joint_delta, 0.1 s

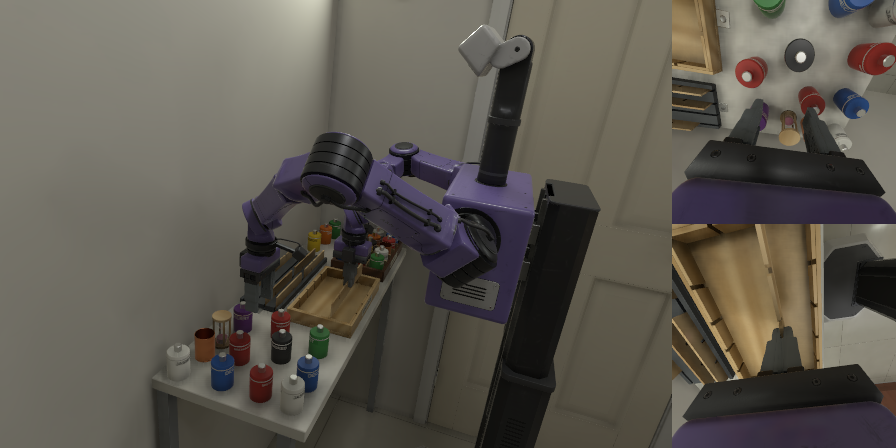R joints 95 34 72 123 -68 -90 23, 364 -65 72, 0 0 -100, -100 -3 0, 3. L joints 134 35 32 107 -42 -66 62, 487 219 124, 0 0 -100, 0 100 0, 57. Torso joints 727. Base. Camera 38 1038 677, 31 -88 -36, -93 -36 9

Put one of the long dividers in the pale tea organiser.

R493500494497487507499497 B500500500
